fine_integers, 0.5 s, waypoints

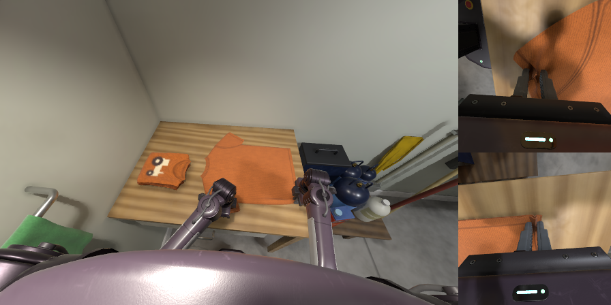R 415 -283 454, 0 0 -100, -100 0 0, 8. L 343 41 454, 0 0 -100, 100 -1 0, 18. Base. Head 5 52. Camera 125 7 1154, 61 5 -79, 9 -100 0
41544,-28289,45413,22180,-22245,38,789,34307,4133,45435,22286,22106,-21,1834,0,0,0,877,9073

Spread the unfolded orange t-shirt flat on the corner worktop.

41989,-28274,45041,22185,-22253,40,498,34846,4168,44980,22291,22121,-69,270,1,-16,1,900,9071
